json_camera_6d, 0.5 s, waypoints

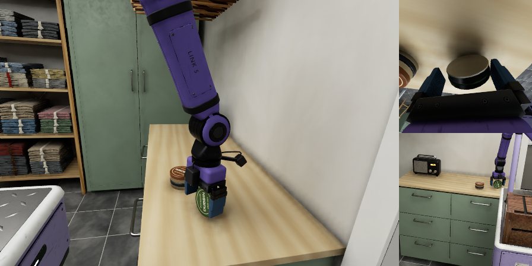R 9 166 531, -7 95 30, 57 28 -77, 94. Camera 360, 5 -95 -30
{"arm": {"position": [0.009, 0.166, 0.531], "rotation": [0.818, -0.117, 0.563, 0.571, 0.281, -0.771], "gripper": 0.094}}

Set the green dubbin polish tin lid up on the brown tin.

{"arm": {"position": [0.004, 0.172, 0.528], "rotation": [0.792, -0.446, 0.417, 0.567, 0.281, -0.774], "gripper": 0.094}}
